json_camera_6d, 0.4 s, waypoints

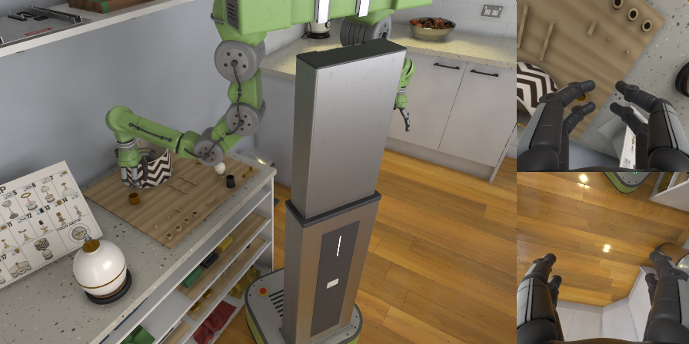R 573 -209 1552, 2 79 61, -94 -19 29, 126, tips 18 -74 147, 18 74 147, -18 74 147, -18 -74 147. L -434 32 1283, 2 79 61, -9 61 -79, 27, tips 18 25 146, 18 -18 146, -18 -19 146, -18 19 146. Base. Camera 1734, -3 -79 -61
{"right": {"position": [0.573, -0.209, 1.552], "rotation": [-0.341, 0.577, -0.742, -0.940, -0.189, 0.285], "gripper": 0.126, "thumb": [0.018, -0.074, 0.147], "index": [0.018, 0.074, 0.147], "middle": [-0.018, 0.074, 0.147], "ring": [-0.018, -0.074, 0.147]}, "left": {"position": [-0.434, 0.032, 1.283], "rotation": [0.995, 0.041, -0.087, -0.094, 0.609, -0.787], "gripper": 0.027, "thumb": [0.018, 0.025, 0.146], "index": [0.018, -0.018, 0.146], "middle": [-0.018, -0.019, 0.146], "ring": [-0.018, 0.019, 0.146]}, "base": [0.000, 0.000, 0.000]}

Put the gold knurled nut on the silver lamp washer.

{"right": {"position": [0.574, -0.209, 1.553], "rotation": [-0.341, 0.578, -0.741, -0.940, -0.189, 0.285], "gripper": 0.126, "thumb": [0.018, -0.074, 0.147], "index": [0.018, 0.074, 0.147], "middle": [-0.018, 0.074, 0.147], "ring": [-0.018, -0.074, 0.147]}, "left": {"position": [-0.396, -0.001, 1.369], "rotation": [0.859, 0.295, -0.417, -0.510, 0.538, -0.671], "gripper": 0.026, "thumb": [0.018, 0.021, 0.146], "index": [0.018, -0.021, 0.146], "middle": [-0.018, -0.021, 0.146], "ring": [-0.018, 0.021, 0.146]}, "base": [0.000, 0.000, 0.000]}
